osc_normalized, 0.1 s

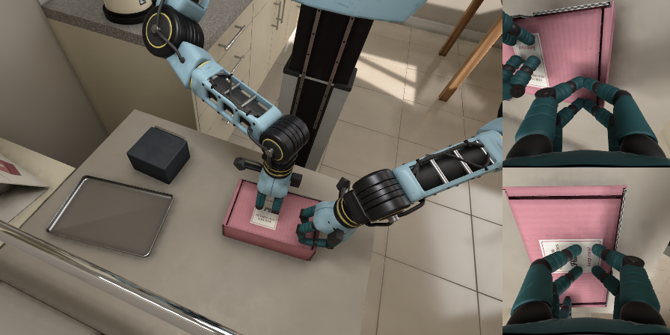R 352 2 78, 0 0 -100, -100 -10 0, 13, tips 19 -14 130, 19 15 131, -19 16 131, -19 -13 130. L 399 111 77, 3 -31 -95, -7 95 -31, 0, tips 18 2 129, 19 -9 131, -19 -9 131, -19 2 128. Base. Camera 684 50 666, -56 -17 -81, -37 93 5

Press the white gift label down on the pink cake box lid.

[0.000, 0.000, 0.000, 0.000, 0.000, 0.000, 0.56, 0.000, -0.014, 0.005, 0.000, 0.000, 0.000, 0.000, 0.000, 0.000, 0.000, -0.012, 0.002, 0.000, 0.000, 0.000, 0.000, 0.000, 0.000, 1.00, 0.006, -0.048, -0.024, 0.000, 0.071, -0.036, 0.000, 0.068, -0.036, 0.000, -0.065, -0.037, 0.000, 0.000, 0.000]
